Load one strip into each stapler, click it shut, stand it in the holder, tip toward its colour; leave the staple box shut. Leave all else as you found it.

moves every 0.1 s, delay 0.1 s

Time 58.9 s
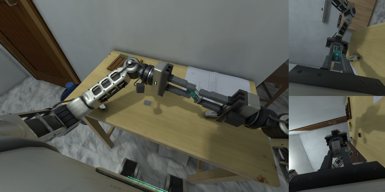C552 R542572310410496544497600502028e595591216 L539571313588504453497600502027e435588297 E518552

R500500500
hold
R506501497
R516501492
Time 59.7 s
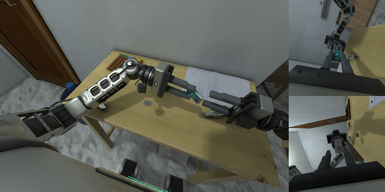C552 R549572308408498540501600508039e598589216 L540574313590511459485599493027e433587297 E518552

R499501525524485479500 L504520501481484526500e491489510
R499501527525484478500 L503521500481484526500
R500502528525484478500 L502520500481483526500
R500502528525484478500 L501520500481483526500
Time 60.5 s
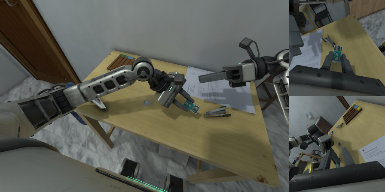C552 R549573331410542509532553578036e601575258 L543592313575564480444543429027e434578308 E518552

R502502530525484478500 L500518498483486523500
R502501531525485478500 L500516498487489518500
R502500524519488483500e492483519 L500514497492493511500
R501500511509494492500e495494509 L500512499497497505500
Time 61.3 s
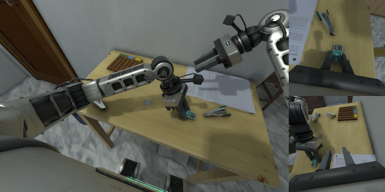C552 R551574347430571511516500599036e596561274 L543603312552582475456500410028e446576312 E518552

L500501500
L500501500500500500510
hold
hold
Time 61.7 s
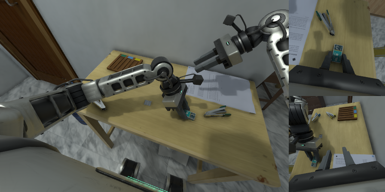C552 R551574347430571511516500599036e596561274 L543603312552582474456500410037e446576311 E518552

hold
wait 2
L500491501
L498483502
L488482505500497500500
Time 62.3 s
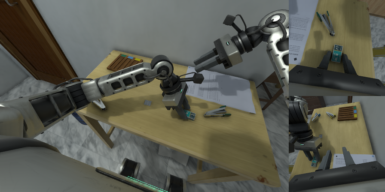C552 R551574347430571511516500599036e596561274 L542601312552582475456500410037e446576312 E518552

L476486510500494500497
L463491517500492500500e465498495
L452495522500489500500
L447497524500488500500
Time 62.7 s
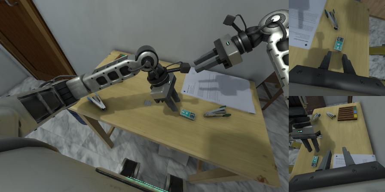C552 R551574347430571511516500599036e596561274 L530596318554582480466500406034e436574312 E518552

L446497524500488500500
L446497524499487500500
L445497525499487500500
L445497525500488501500
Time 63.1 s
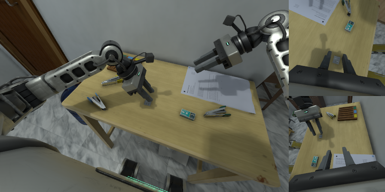C552 R551574347430571511516500599036e596561274 L505594328557581491485500401034e413569305 E518552

L446497525500488501500
L446497524500487500500
L445497525500487500500
L444497525500487500500
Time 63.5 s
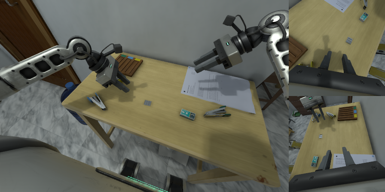C552 R551574347430571511516500599036e596561274 L481593339558582502504500400034e395558295 E518552

L445497525500487500500
L445497525500488501500
L448498523500489501500
L468499514500493500500
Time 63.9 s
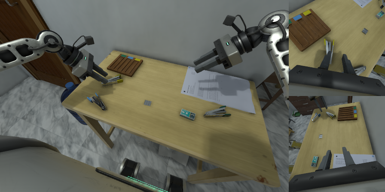C552 R551574347430571511516500599036e596561274 L457591350556582513523500403034e383544286 E518552

L490499505500497500500
L500500500
hold
L501503499
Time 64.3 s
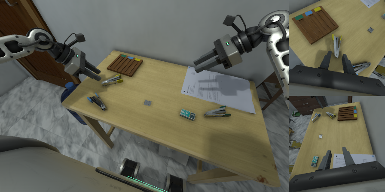C552 R551574347430571511516500599036e596561274 L451591353555582516528500404034e381538284 E518552

L507517501
L512531502500499500500
L509530502
L502521500
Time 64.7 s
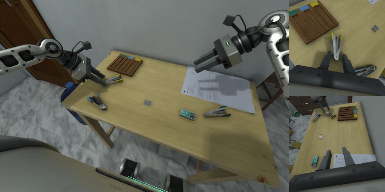C552 R551574347430571511516500599036e596561274 L455600353555582516528500404034e383544285 E518552

L499511500
hold
hold
L500501500500500500495
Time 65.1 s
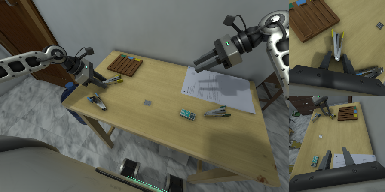C552 R551574347430571511516500599036e596561274 L455604353555582516528500404034e384547285 E518552

hold
L501501500500500500495
hold
L501501500500500500495
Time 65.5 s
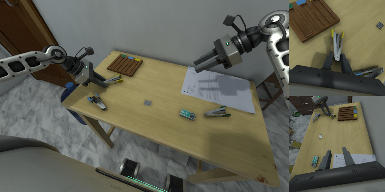C552 R551574347430571511516500599036e596561274 L455604353555582517529500404025e384547285 E518552

hold
L500501500500500500495
hold
L500501500500500500495
